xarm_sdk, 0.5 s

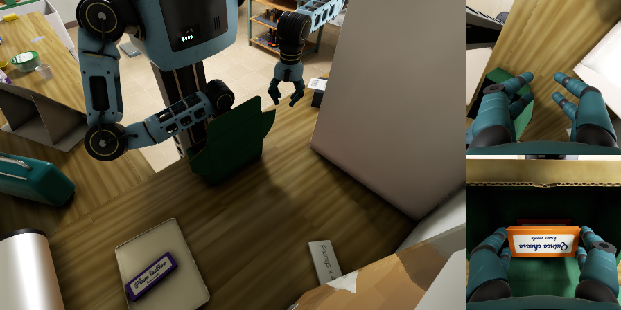R 279 -66 56, 0 0 -100, -1 100 0, 106, tips 19 -60 131, 19 62 132, -19 61 131, -19 -61 132. L 322 158 176, 0 0 -100, 81 58 0, 30, tips 18 23 131, 19 -23 131, -19 -23 131, -19 23 131. Base. Camera 739 -350 656, -54 36 -76, 62 78 -6
right.set_servo_cartesian([279.3, -65.8, 56.5, 180.0, -0.1, -179.3])
right.set_gripper_position(807)
right.move_thumb(18.5, -60.5, 131.3)
right.move_index(18.6, 61.8, 131.7)
right.move_middle(-18.6, 61.3, 131.3)
right.move_ring(-18.6, -61.2, 131.6)
left.set_servo_cartesian([322.4, 158.2, 176.4, 180.0, -0.2, 125.7])
left.set_gripper_position(228)
left.move_thumb(18.5, 23.4, 131.2)
left.move_index(18.6, -22.7, 130.9)
left.move_middle(-18.6, -22.9, 131.1)
left.move_ring(-18.6, 22.9, 130.9)
base.move(0.0, 0.0, 0.0)

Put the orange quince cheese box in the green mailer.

right.set_servo_cartesian([278.7, -65.9, 35.1, 179.8, 0.0, -179.3])
right.set_gripper_position(781)
right.move_thumb(18.5, -59.5, 131.3)
right.move_index(18.6, 62.9, 131.7)
right.move_middle(-18.6, 62.3, 131.3)
right.move_ring(-18.6, -60.2, 131.6)
left.set_servo_cartesian([322.3, 158.3, 176.4, 180.0, -0.3, 125.7])
left.move_thumb(18.5, 23.2, 131.6)
left.move_index(18.6, -23.1, 131.0)
left.move_middle(-18.6, -22.8, 131.3)
left.move_ring(-18.6, 23.3, 131.0)
base.move(-0.2, 0.0, 0.0)
